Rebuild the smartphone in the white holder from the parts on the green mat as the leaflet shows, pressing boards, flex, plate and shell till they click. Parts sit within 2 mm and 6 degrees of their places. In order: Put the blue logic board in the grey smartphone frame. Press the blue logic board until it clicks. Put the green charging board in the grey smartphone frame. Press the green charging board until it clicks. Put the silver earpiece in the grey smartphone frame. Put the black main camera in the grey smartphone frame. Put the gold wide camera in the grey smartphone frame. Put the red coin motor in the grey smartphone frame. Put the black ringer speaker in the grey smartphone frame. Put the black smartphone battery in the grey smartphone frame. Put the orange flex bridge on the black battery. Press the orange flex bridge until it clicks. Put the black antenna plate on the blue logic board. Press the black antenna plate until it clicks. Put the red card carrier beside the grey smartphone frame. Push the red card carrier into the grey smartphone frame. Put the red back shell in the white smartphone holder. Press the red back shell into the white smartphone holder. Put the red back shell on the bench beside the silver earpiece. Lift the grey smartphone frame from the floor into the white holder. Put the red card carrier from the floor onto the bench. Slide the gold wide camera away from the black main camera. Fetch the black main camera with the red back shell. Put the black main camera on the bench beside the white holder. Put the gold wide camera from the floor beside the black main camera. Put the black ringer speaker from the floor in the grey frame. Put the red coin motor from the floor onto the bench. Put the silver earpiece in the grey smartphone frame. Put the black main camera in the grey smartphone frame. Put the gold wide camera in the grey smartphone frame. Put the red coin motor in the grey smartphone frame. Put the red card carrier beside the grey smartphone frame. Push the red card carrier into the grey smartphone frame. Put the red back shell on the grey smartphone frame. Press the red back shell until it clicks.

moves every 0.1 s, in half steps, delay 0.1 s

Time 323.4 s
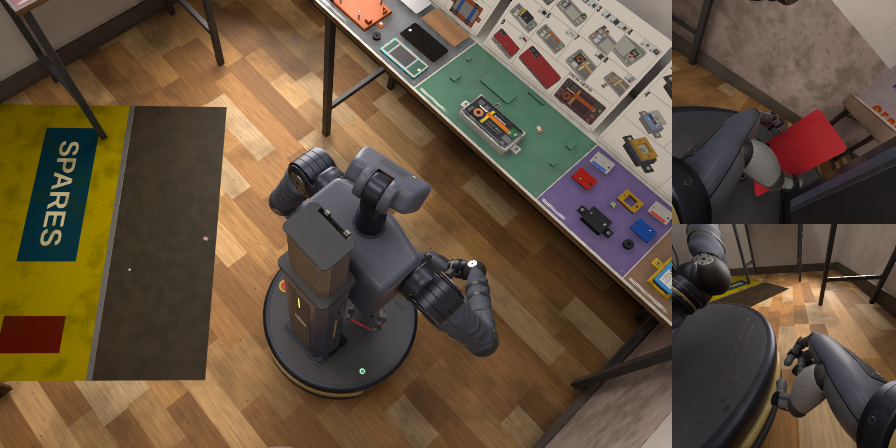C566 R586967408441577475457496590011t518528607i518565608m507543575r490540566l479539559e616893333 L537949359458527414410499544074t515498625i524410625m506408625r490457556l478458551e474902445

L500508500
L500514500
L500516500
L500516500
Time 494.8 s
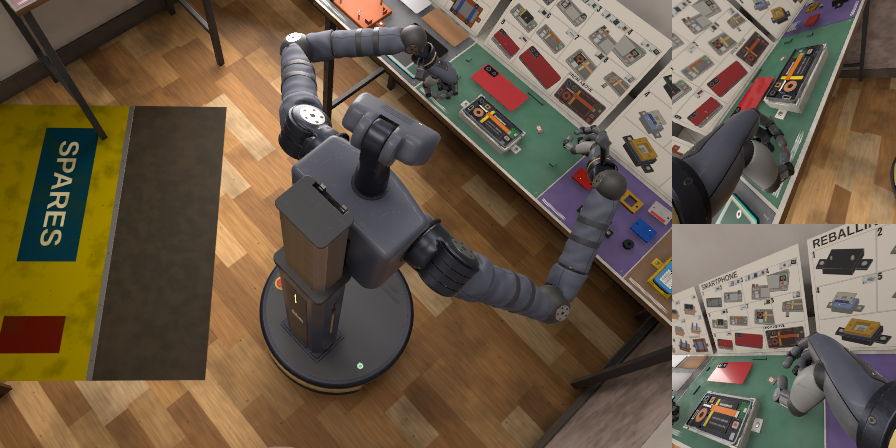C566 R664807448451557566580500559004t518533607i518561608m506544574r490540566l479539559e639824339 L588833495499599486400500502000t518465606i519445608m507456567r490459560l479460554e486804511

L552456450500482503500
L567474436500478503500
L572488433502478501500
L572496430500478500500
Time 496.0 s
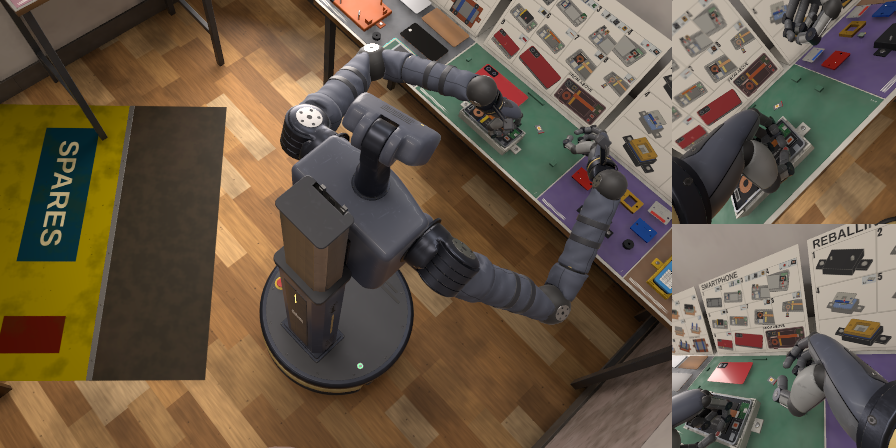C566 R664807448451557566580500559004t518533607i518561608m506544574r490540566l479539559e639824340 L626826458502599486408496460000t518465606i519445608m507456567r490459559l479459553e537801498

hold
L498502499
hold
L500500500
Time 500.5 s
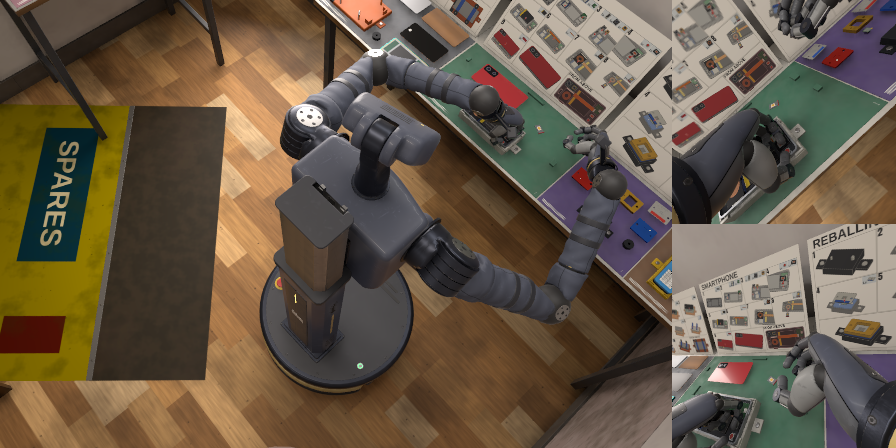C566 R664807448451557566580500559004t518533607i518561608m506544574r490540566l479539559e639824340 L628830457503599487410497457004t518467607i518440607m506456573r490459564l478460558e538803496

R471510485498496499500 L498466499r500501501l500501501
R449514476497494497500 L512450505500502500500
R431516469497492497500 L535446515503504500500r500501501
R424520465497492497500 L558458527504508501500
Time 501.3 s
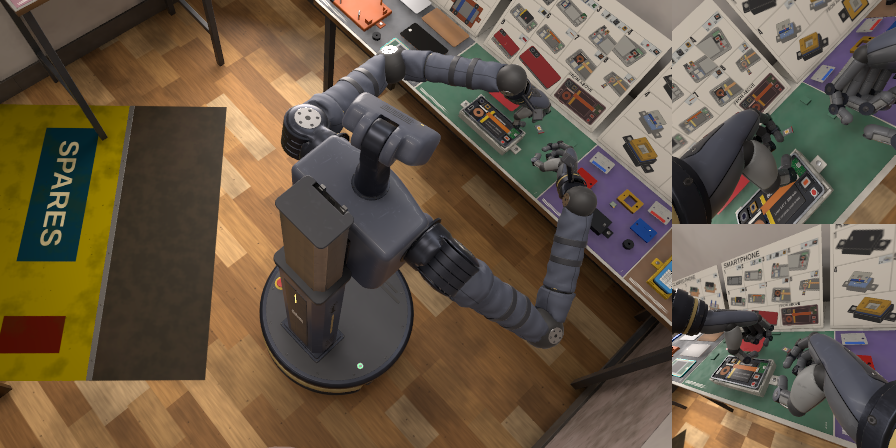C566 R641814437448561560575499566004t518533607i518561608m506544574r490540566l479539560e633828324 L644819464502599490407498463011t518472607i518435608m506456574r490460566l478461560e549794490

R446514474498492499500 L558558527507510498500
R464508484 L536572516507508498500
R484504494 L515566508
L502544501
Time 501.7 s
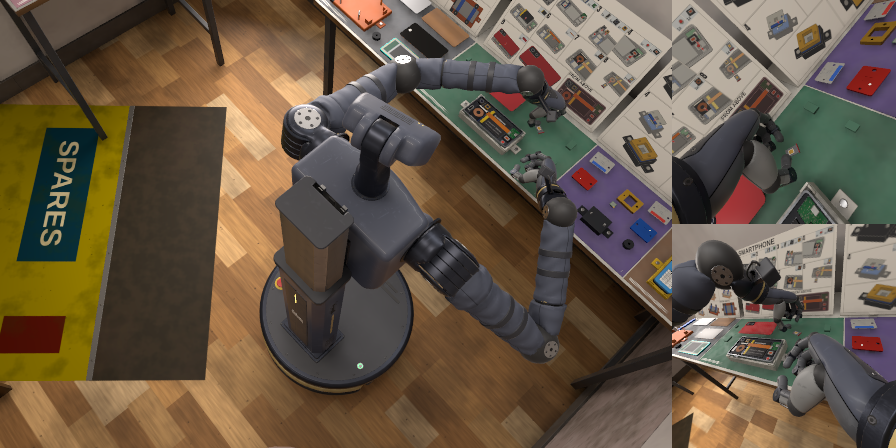C566 R629817431446562557572499570004t518533607i518561608m506544574r490540566l479539560e629828317 L657829470501600494405499470011t518472607i518435608m506456574r490460566l478461560e555794483

L499520502
hold
hold
hold
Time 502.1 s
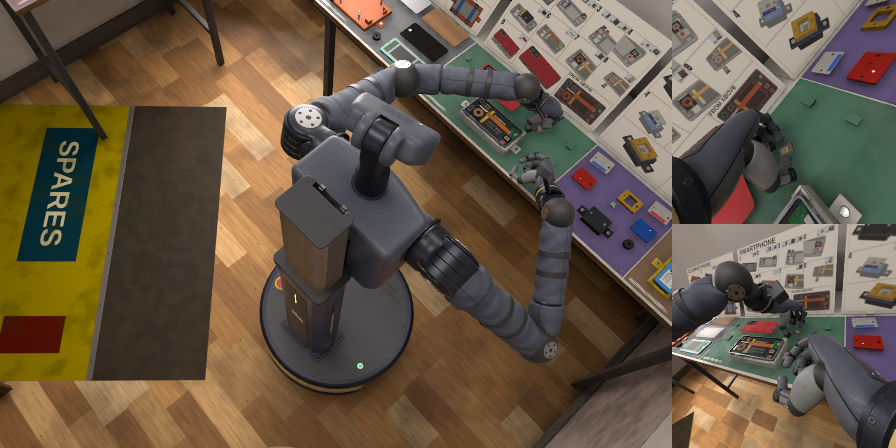C566 R629817431446562556572499570004t518533607i518561608m506544574r490540566l479539560e629828317 L657835470502600495405500470011t518472607i517435608m506456574r490460566l478461560e555798483

hold
L504508501500504500500
L510516504500508500500
L509520502
L504516501
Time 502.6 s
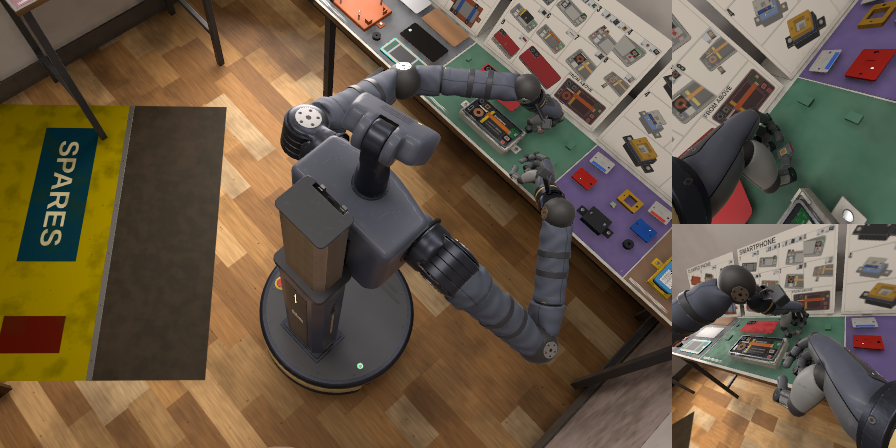C566 R629817431446562556572499570004t518533607i518561608m506544574r490540566l479539560e629828317 L659837471502600495404500473011t518472607i518435608m506456574r490460566l478461560e555798482

L500508500
hold
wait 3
L500504500t500495500i501505500
hold
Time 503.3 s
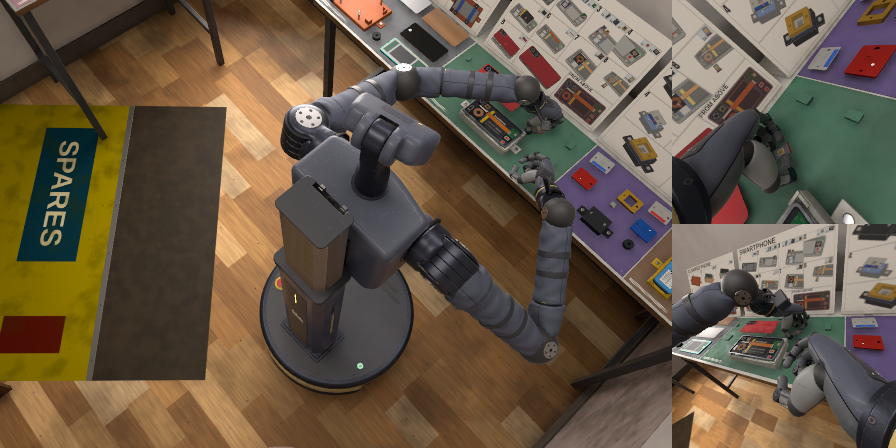C566 R629817431446562556572499570004t518533607i518561608m506544574r490540566l479539560e629828317 L659838471502600495404500473011t518472606i518435607m506456574r490460566l478461560e555799482

hold
Li500505500
hold
Li500502500
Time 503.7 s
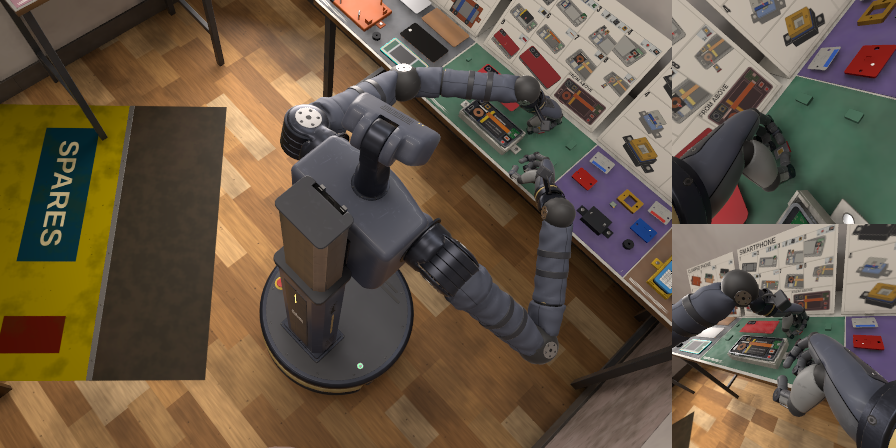C566 R629817431446562556572499570004t518533607i518561608m506544574r490540566l479539560e629828317 L659838471502600495404500473004t517467606i518440608m506456574r490460566l478461560e555799481

Lt500500499i500501499m500500499r500500499l501500499
R500500500 Lt500499499i500502499m500500497r500500497l501499498
hold
L499504502m500500497r500500497l500500498
hold
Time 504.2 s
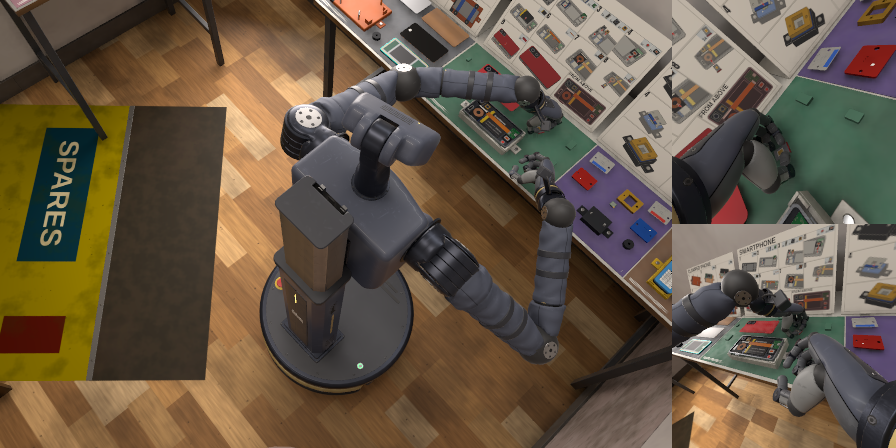C566 R629817431446562556572499570004t518533607i518561608m506544574r490540566l479539560e629828317 L659839471502600495404501473003t518467606i518441607m506456571r490460563l479460557e555799481

L499498502m500500498r500499498l500500498
L499490502
L499484502
L500482500
hold
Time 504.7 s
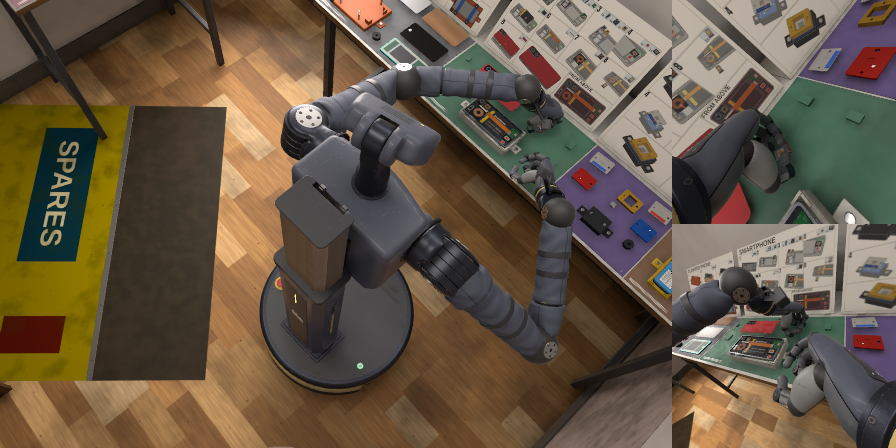C566 R629817431446562556572499570004t518533607i518561608m506544574r490540566l479539560e629828317 L659837471502600495404500473003t518467606i518441608m506456569r490459561l479460555e555799482

L501496498
hold
hold
L500486500
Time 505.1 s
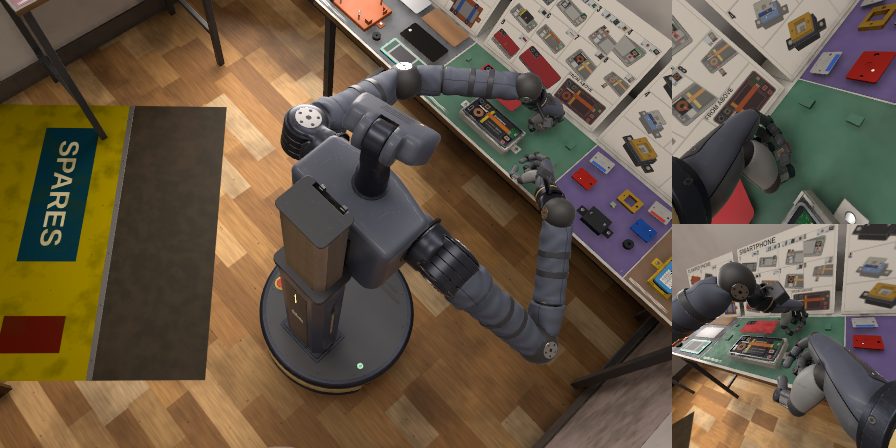C566 R629817431446562556572499570004t518533607i518561608m506544574r490540566l479539560e629828317 L659836471502600495404500473003t518467606i518441608m506456569r490459561l479460555e556798482

L500470500
L498446499
L493430499500504500500
L473422500503522500500
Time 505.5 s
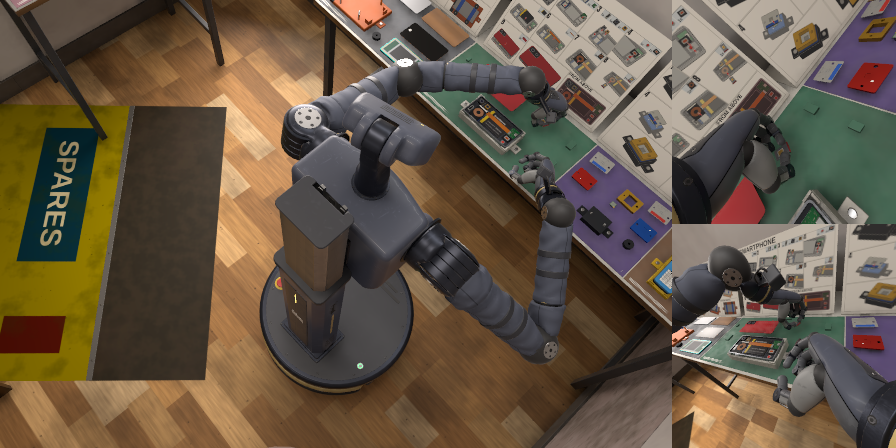C566 R629817431446562556572499570004t518533607i518561608m506544574r490540566l479539560e629828317 L659827471502600495404500474003t518467606i518441608m506456569r490459561l479460555e556795482

L448430502503542500500e465474546
L421452502503552500500
L402476502501556498500
L392494501501556498500
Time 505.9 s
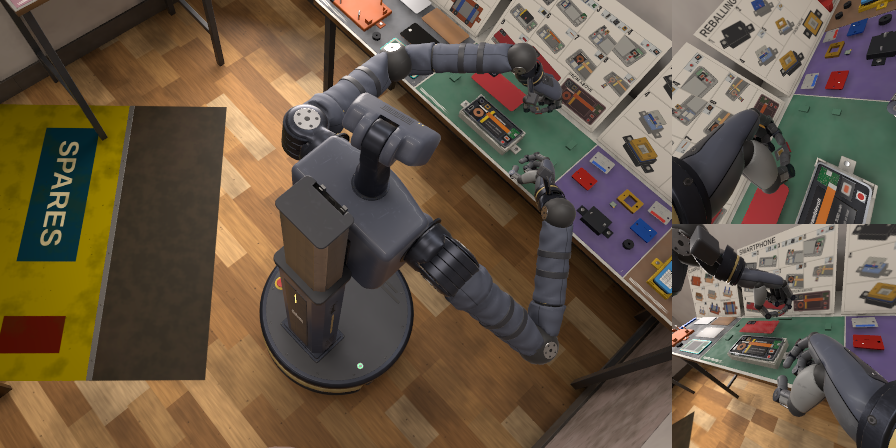C566 R629817431446562556572499570004t518533607i518561608m506544574r490540566l479539560e629828317 L646815471501600497400501504003t518467606i518441608m506456569r490459561l479460555e549790491

L392500501501556498500
L394502500502556501500
L394504500500558500500
L394514500500558500500
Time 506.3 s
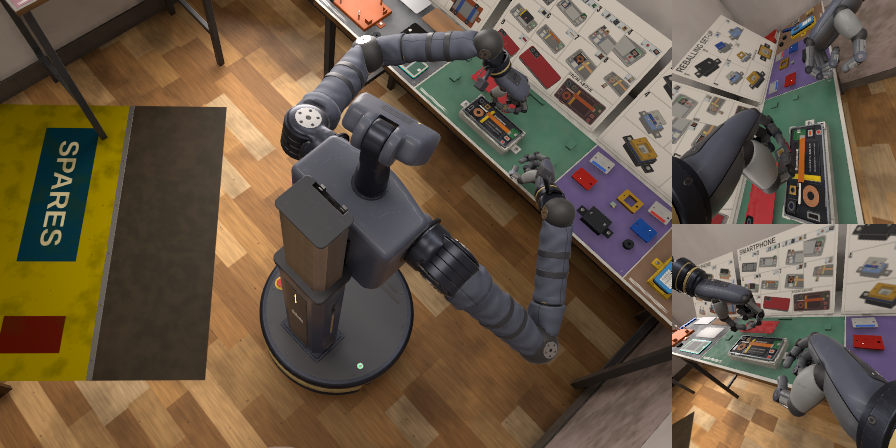C566 R629817431446562556572499570004t518533607i518561608m506544574r490540566l479539560e629828317 L623814471502600499410502543003t518467606i518441608m506456569r490459561l479460555e533796502

L401528501501556498500
L425552500500550500500
L453572502500544500500
L479570500499528502500
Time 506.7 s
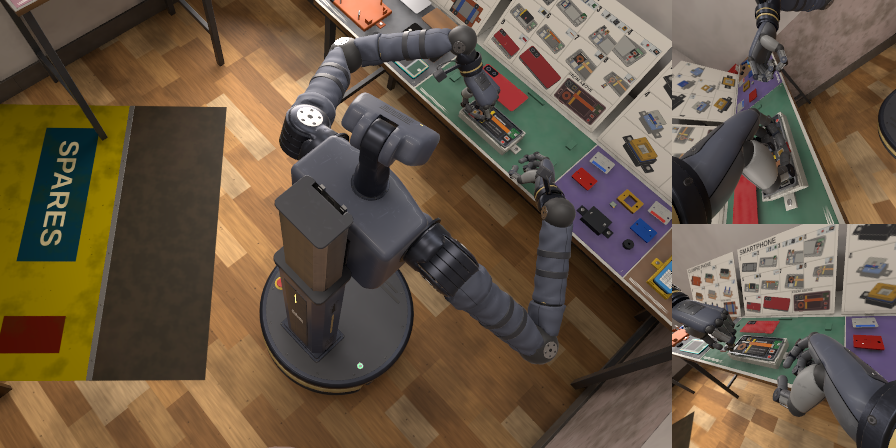C566 R629817431446562556572499570004t518533607i518561608m506544574r490540566l479539560e629828317 L605822471503600499433503574003t518467606i518441608m506456569r490459561l479460555e519803506

L493554499e487522497
L498528499e492506501
hold
L500500500
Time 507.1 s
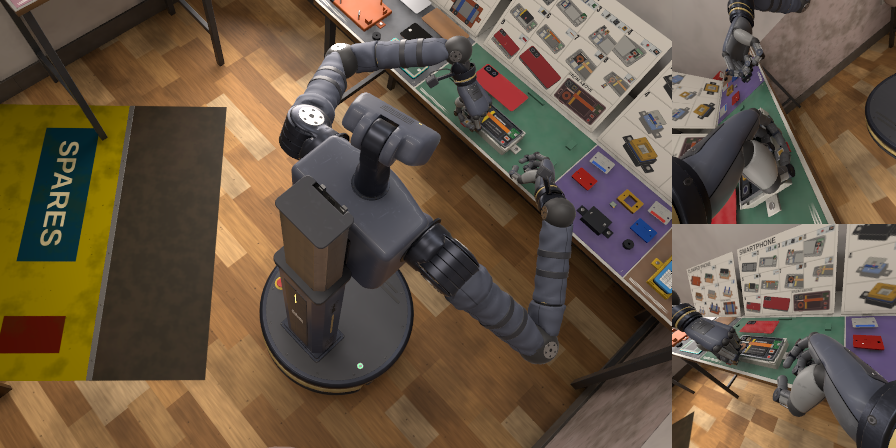C566 R629817431446562556572499570004t518533607i518561608m506544574r490540566l479539560e629828317 L603831471503600498439503579003t518467606i518441608m506456569r490459561l479460555e516808506

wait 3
L502500501
L503500503501502498500
L503498503
L503498503500502500500
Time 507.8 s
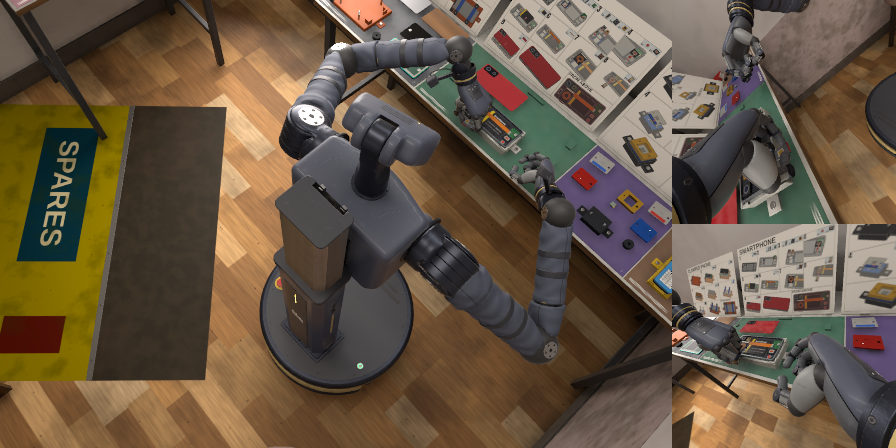C566 R629817431446562556572499570004t518533607i518561608m506544574r490540566l479539560e629828317 L604831471503600498440503580003t518467606i518441608m506456569r490459561l479460555e517808506

L503500503
L505500504
L502502504
L502504501
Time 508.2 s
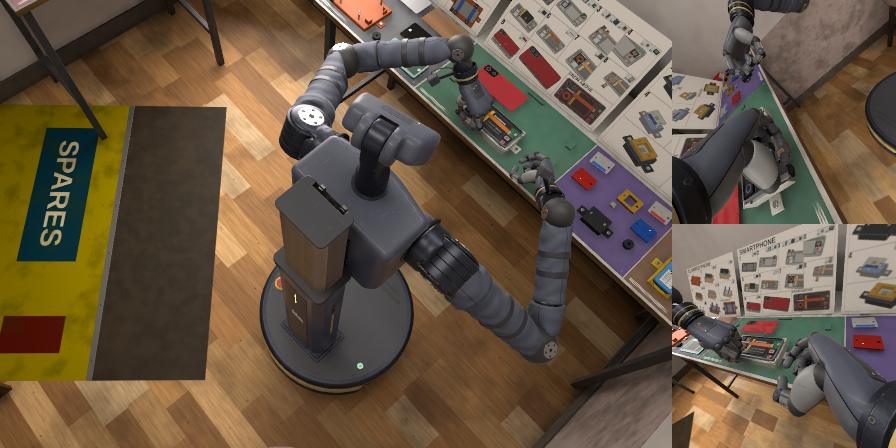C566 R629817431446562556572499570004t518533607i518561608m506544574r490540566l479539560e629828317 L605831472503600498440503580003t518467606i518441608m506456569r490459561l479460555e517808505

L500502500
L500498500
L500494500
L502494501
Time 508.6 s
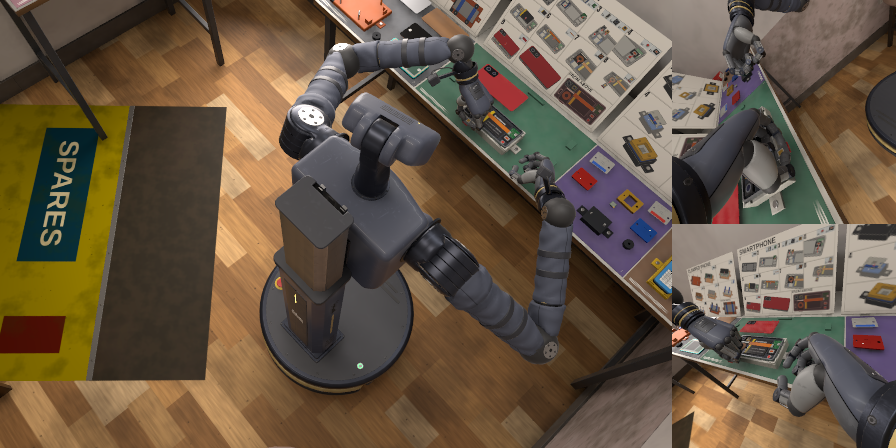C566 R629817431446562556572499570004t518533607i518561608m506544574r490540566l479539560e629828317 L605831472503600498440503580003t518467606i518441608m506456569r490459561l479460555e518808505

L502498501
L502502501
L502502501i500503499
L503500503
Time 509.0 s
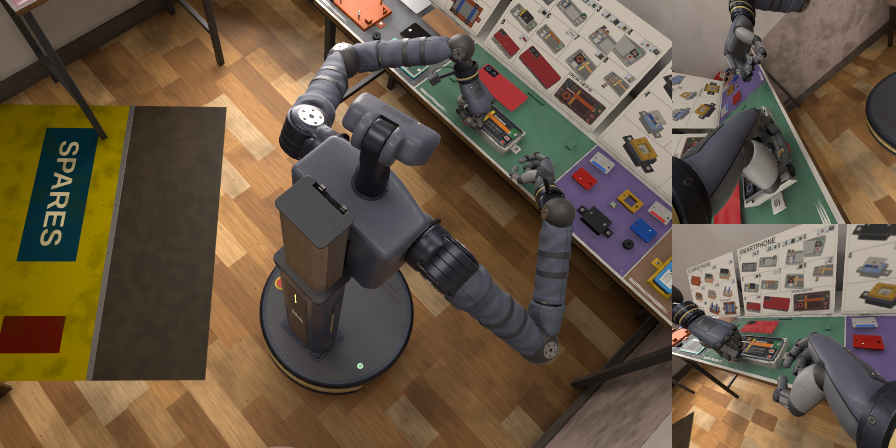C566 R629817431446562556572499570004t518533607i518561608m506544574r490540566l479539560e629828317 L605831473503600498440503580003t518467606i518441608m506456569r490459561l479460555e518808505

hold
hold
hold
L505500504
L508500507
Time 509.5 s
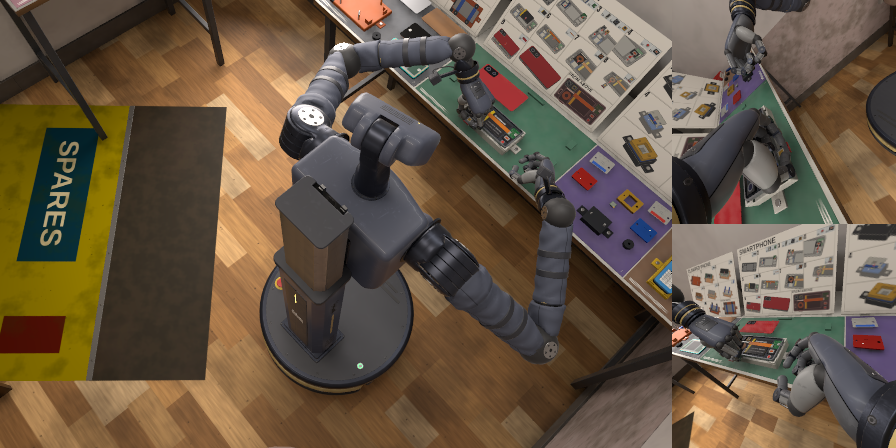C566 R629817431446562556572499570004t518533607i518561608m506544574r490540566l479539560e629828317 L605831473503600498440503580003t518467606i518441608m506456569r490459561l479460555e518808505

hold
L500500503
hold
hold
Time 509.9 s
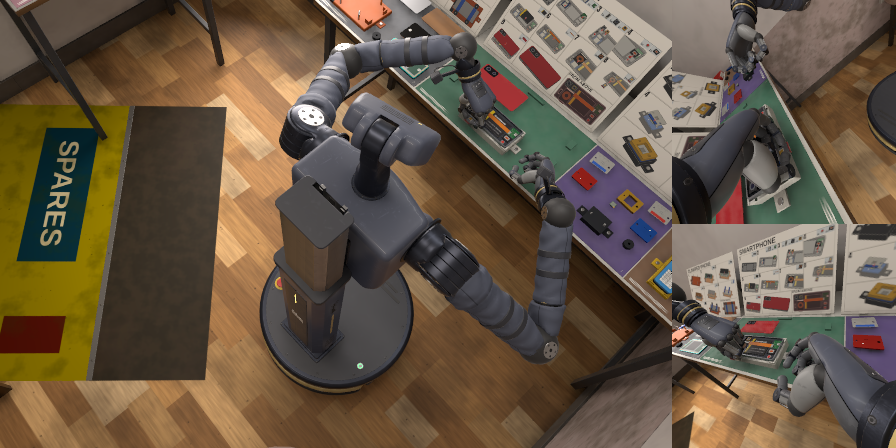C566 R629817431446562556572499570004t518533607i518561608m506544574r490540566l479539560e629828317 L607831474503600498440503580003t518467606i518441608m506456569r490459561l479460555e519808505

Li501502499
Li500501500
R499500502 Lt500501500i500499500
Lt500503501i499498500
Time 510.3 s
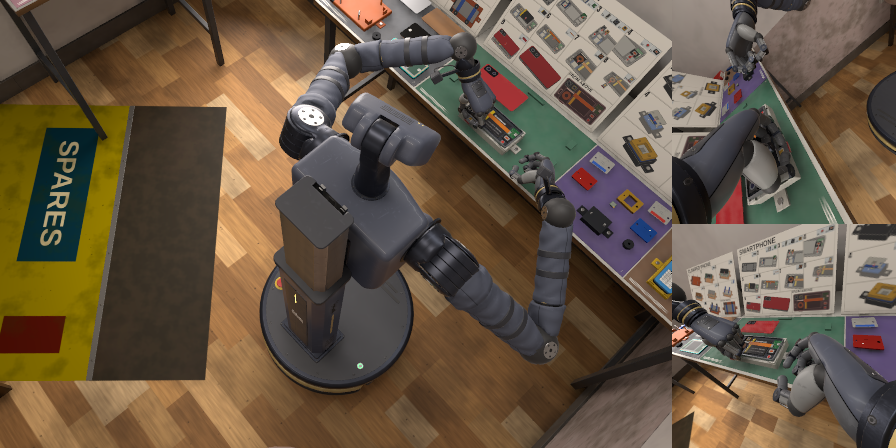C566 R629817431446562556572499570004t518533607i518561608m506544574r490540566l479539560e629828317 L606831474503600498440503580003t518467606i518441608m506456569r490459561l479460555e519808505

Lt500504501i499496500
Lt500505500i499493500m500500501r500500501l500500501
R501500498 Lt500503499m500500502r500500502l500500502
Lm500500504r500501503
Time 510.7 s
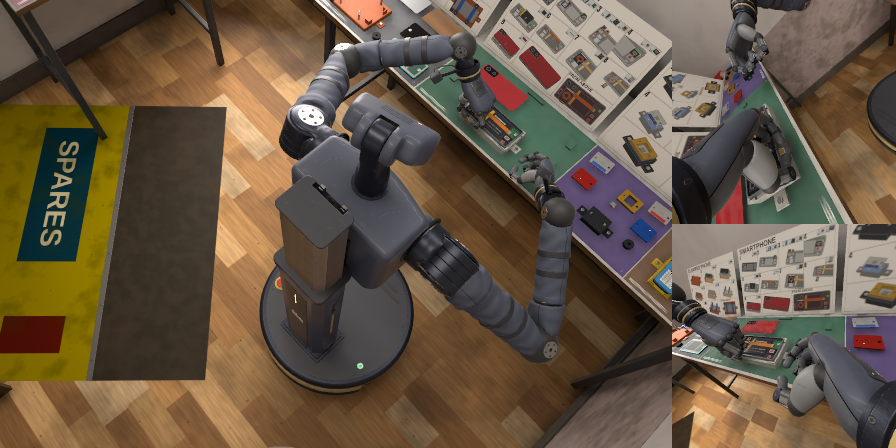C566 R629817431446562556572499570004t518533607i518561608m506544574r490540566l479539560e629828317 L606831474503600498440503580010t518471607i518437608m506456569r490459561l478460556e519808505

Lm500500504r500501503l500500502
Lr500500502
Li500501499r500500502l500500501
Ll501500501
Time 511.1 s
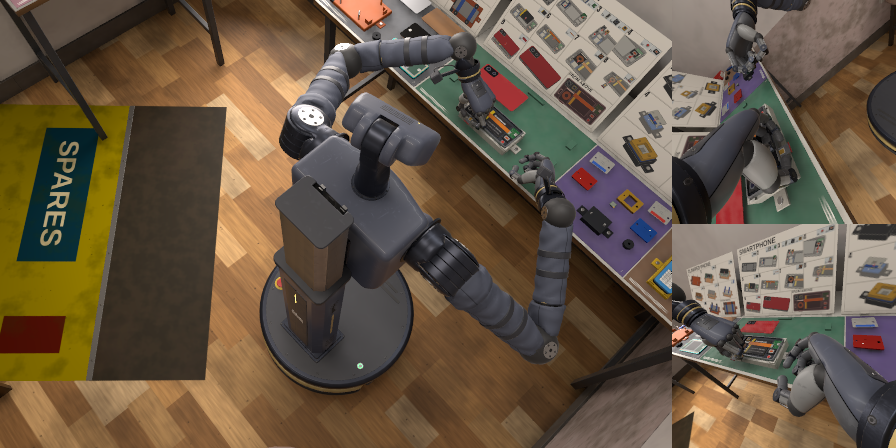C566 R629817431446562556572499570004t518533607i518561608m506544574r490540566l479539560e629828317 L606831474503600498440503580013t518473606i517433608m506457574r490460566l478460558e519808505

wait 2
L493494499507502501500
L486490498516504503500
L477490499526508507500
L475498502530510508500
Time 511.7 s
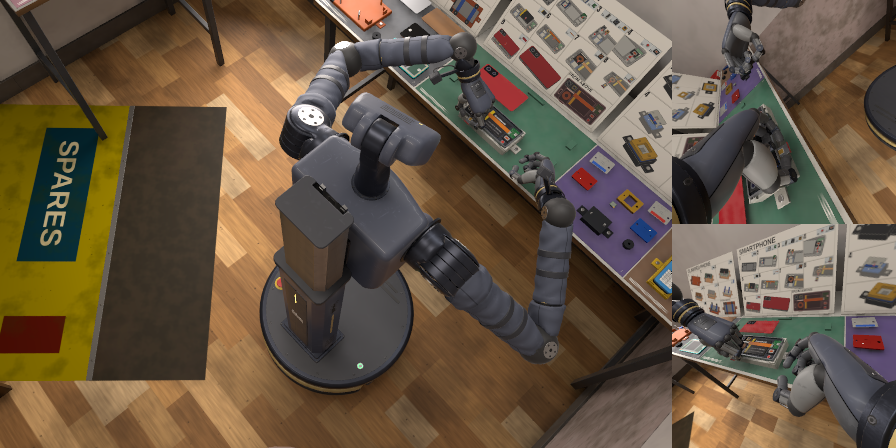C566 R629817431446562556572499570004t518533607i518561608m506544574r490540566l479539560e629828317 L605830474502600504442498581012t518473606i517434607m506457574r490460566l479460559e519806506

L480506504524508506500
L488512505517506505500
L499508507
L509502508
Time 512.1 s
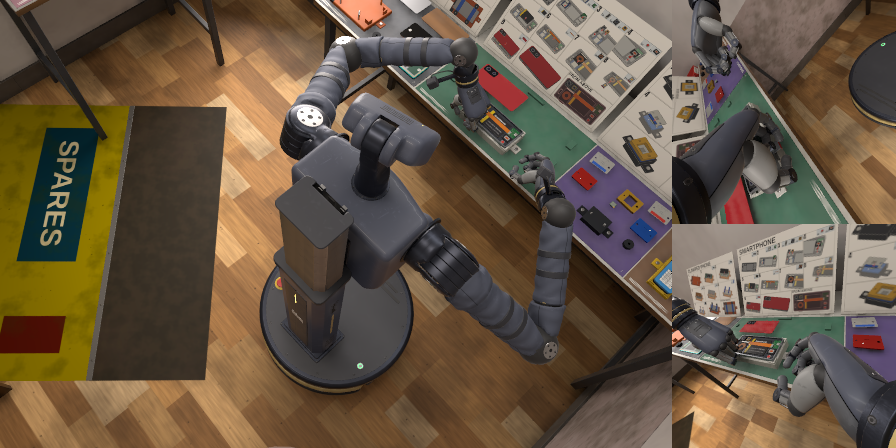C566 R629817431446562556572499570004t518533607i518561608m506544574r490540566l479539560e629828317 L601831475498598522447481583012t518473606i517434607m506457574r490460566l479460559e519802507

L516498512
L518496516501500498500i500500501
L520498517
L514500512
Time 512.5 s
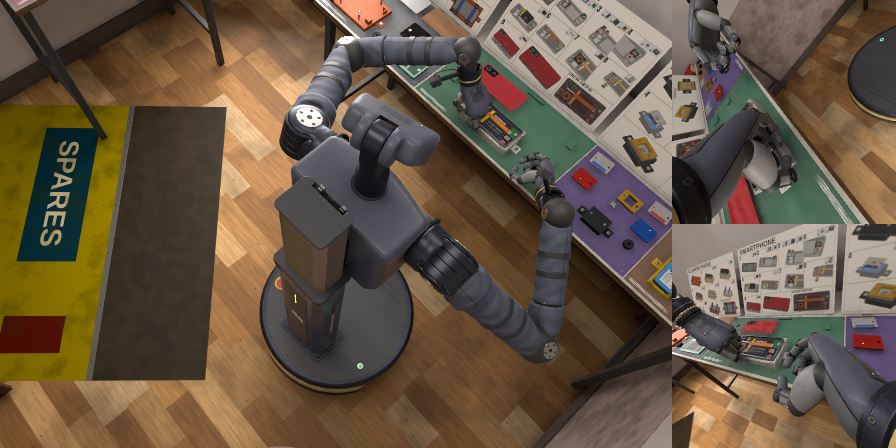C566 R629817431446562556572499570004t518533607i518561608m506544574r490540566l479539560e629828317 L603831478498597523448480583012t518473606i517434607m506457574r490460566l479460559e521802506

L506500505
Lt499500501
hold
Lt498500501
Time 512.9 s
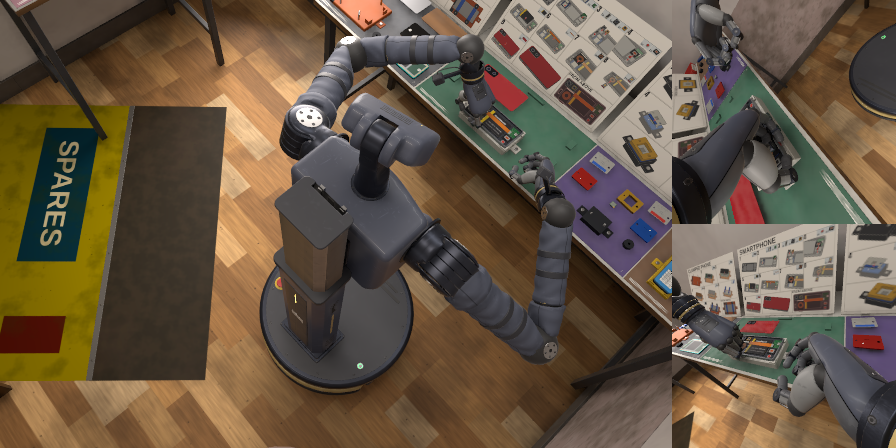C566 R629817431446562556572499570004t518533607i518561608m506544574r490540566l479539560e629828317 L605831479498597523448480583012t518473606i518434608m506457574r490460566l479460559e522801506

R500500500 Li499500499
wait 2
L500500500t497500500
L495500496
L491500492
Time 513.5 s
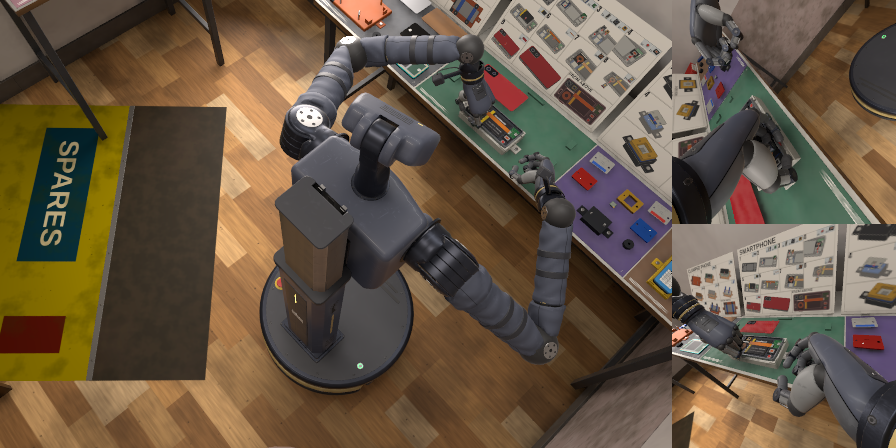C566 R629817431446562556572499570004t518533607i518561608m506544574r490540566l479539560e629828317 L604831479498597523447480583012t518472607i517434607m506457574r490460566l479460559e522801506

L486500488
L483500485t501500500i500500501
R499500502 L484498488
L490498494
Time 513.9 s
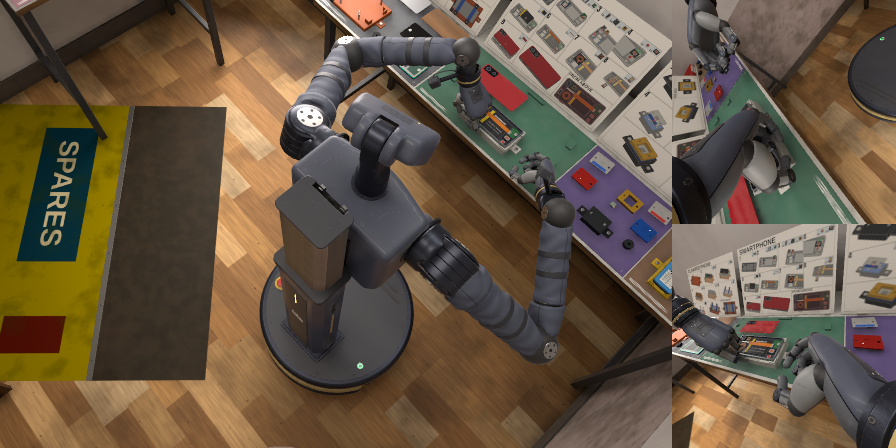C566 R629817431446562556572499570004t518533607i518561608m506544574r490540566l479539560e629828317 L602831476499597523447480582012t516472607i517434608m506457574r490460566l479460559e520802506

hold
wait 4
L500500497
hold
hold
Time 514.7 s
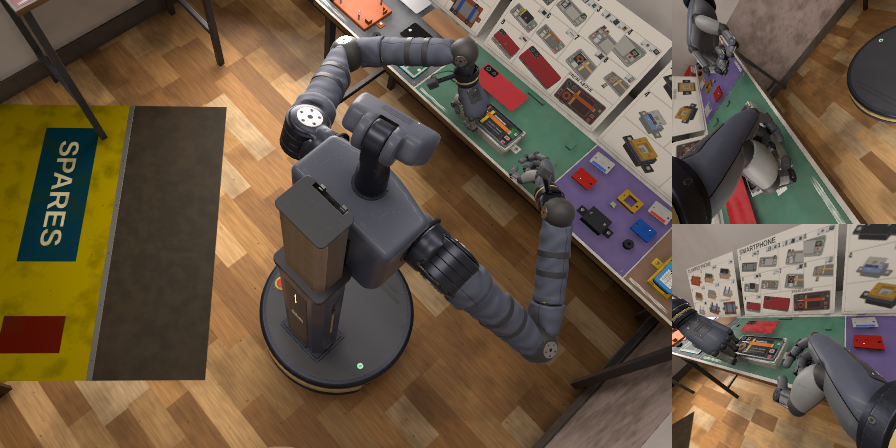C566 R629817431446562556572499570004t518533607i518561608m506544574r490540566l479539560e629828317 L601831476498597523447480583012t517472607i517434608m506457574r490460566l479460559e520802506

hold
L500478500
L502456501500498500500
L503446503497490500500
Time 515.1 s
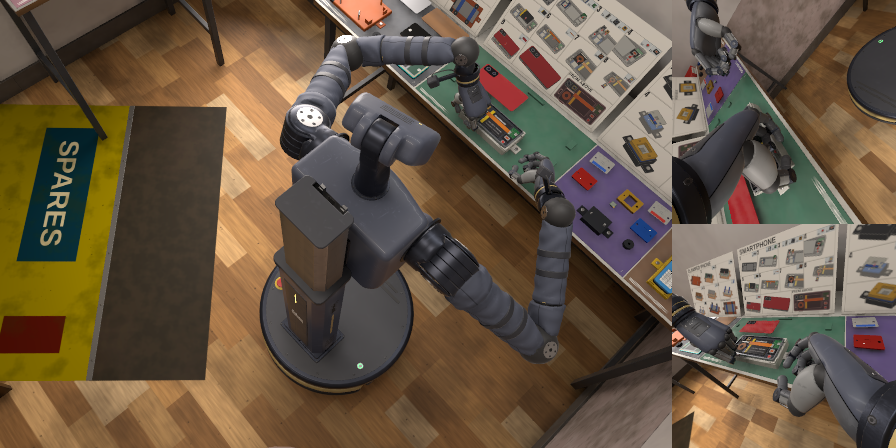C566 R629817431446562556572499570004t518533607i518561608m506544574r490540566l479539560e629828317 L601828476499597523447480582012t517472607i517434608m506457574r490460566l479460559e520802507

L503450508493480499500
L505464515487464497500
R500500500 L507478519483452495500
L507488522483446495500e474500509
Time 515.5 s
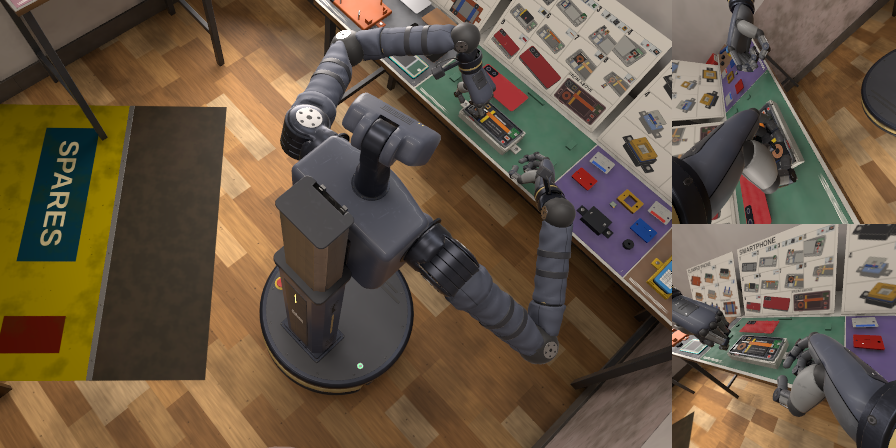C566 R629817431446562556572499570004t518533607i518561608m506544574r490540566l479539560e629828317 L602819477496599516431486571012t517472607i517434608m506457574r490460566l479460559e520798507

L507490522481446494500e471500509
L508490521481448494500
L507492519484452494500
L505494515488462495500
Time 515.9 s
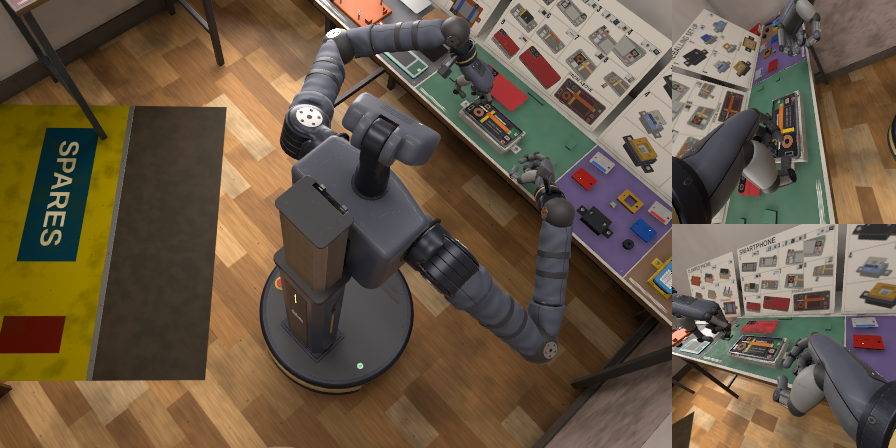C566 R629817431446562556572499570004t518533607i518561608m506544574r490540566l479539560e629828317 L604816481497600500409497541012t517472607i517434608m506457574r490460566l479460559e514798509

L502496510491474498500
L502498504496486499500
hold
L500500500
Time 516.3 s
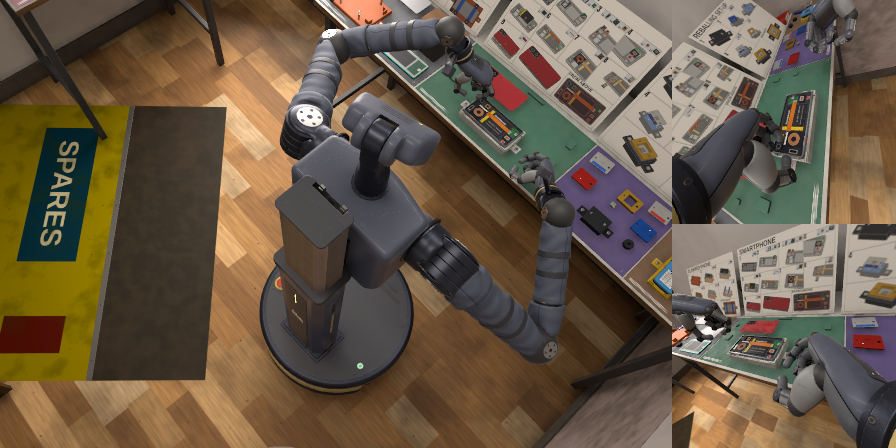C566 R629817431446562556572499570004t518533607i518561608m506544574r490540566l479539560e629828317 L604816483499600495403500525012t517472607i517434608m506457574r490460566l479460559e511799510

hold
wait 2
L510502501t500508500i499492500
L521504503t499513504i498484505
L531504504t498517512i498478516
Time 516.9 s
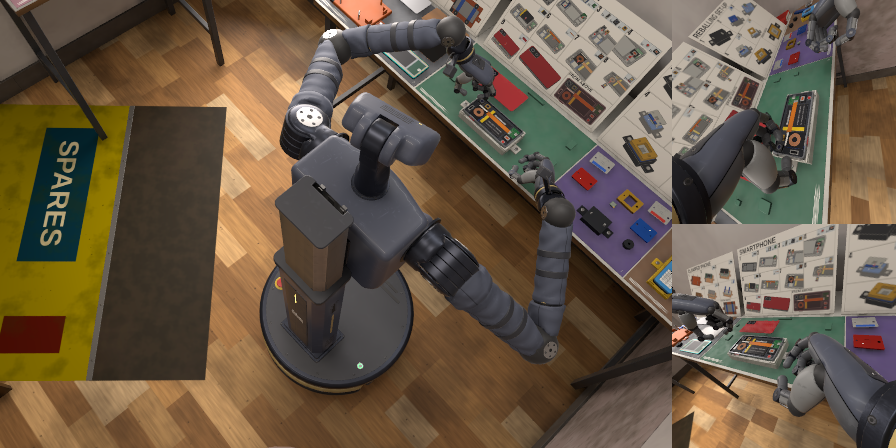C566 R629817431446562556572499570004t518533607i518561608m506544574r490540566l479539560e629828317 L606816483499600495403500525019t517477607i517429608m506457574r490460566l479460559e512799510

L536504505t499518517i499483516
L536504505t501511512
L536504505t501506505i500499502
L534506506t500502501
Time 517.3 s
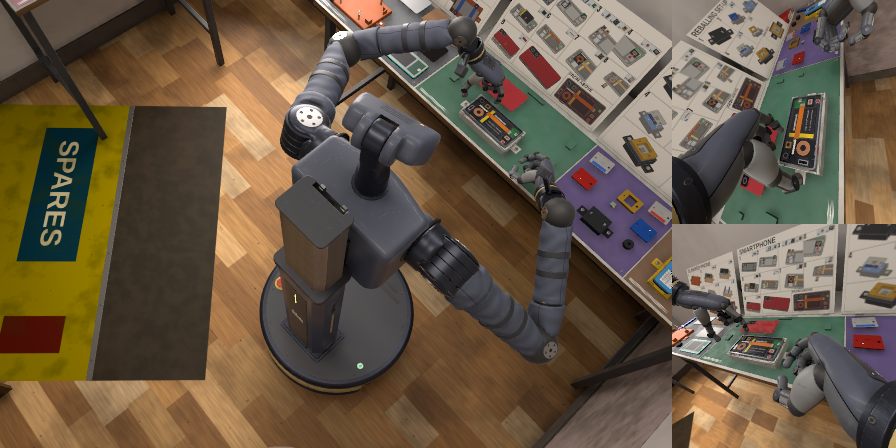C566 R629817431446562556572499570004t518533607i518561608m506544574r490540566l479539560e629828317 L613817484498600495403500525049t516496624i515408625m506457574r490460566l479460559e518799508

L534506506t500501500
L534506504t499501500
L534506504
L533506505
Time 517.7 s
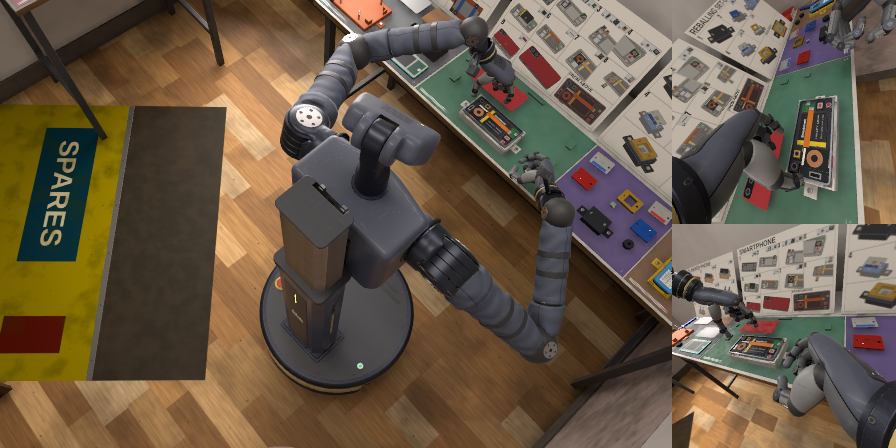C566 R629817431446562556572499570004t518533607i518561608m506544574r490540566l479539560e629828317 L621819485498600495403500525049t516497625i515409625m506457574r490460566l479460559e524799505

L532506507
L526510504
L519516503
L509520502
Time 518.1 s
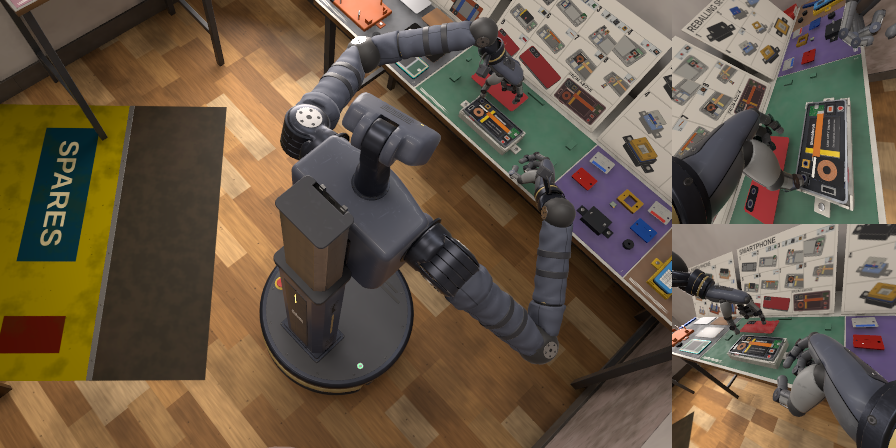C566 R629817431446562556572499570004t518533607i518561608m506544574r490540566l479539560e629828317 L627820486499600495403500525050t515498625i515409625m506457574r490460566l479460559e530798503

L503518500
L500510500
hold
L498500499
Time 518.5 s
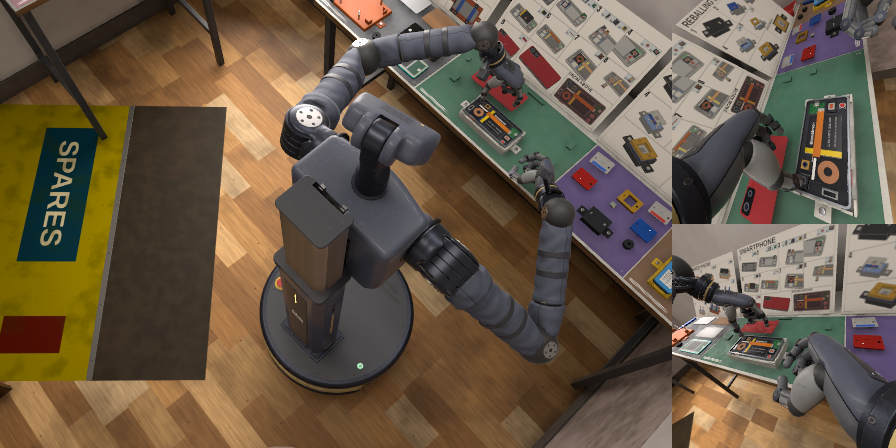C566 R629817431446562556572499570004t518533607i518561608m506544574r490540566l479539560e629828317 L628823487499600495403500525050t515498625i515409625m506457574r490460566l479460559e531800502

hold
hold
L500506500
L500510500
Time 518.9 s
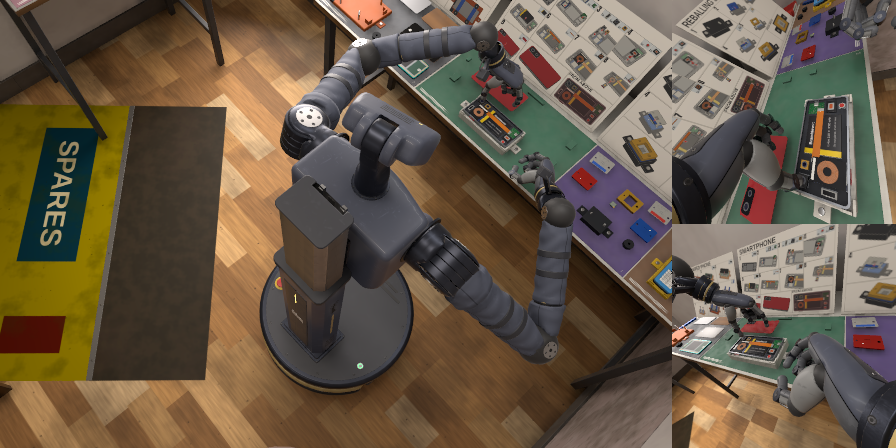C566 R629817431446562556572499570004t518533607i518561608m506544574r490540566l479539560e629828317 L628823486499600495403500525050t515498625i515409625m506457574r490460566l479460559e530800502

L500512500
L500512500
hold
hold
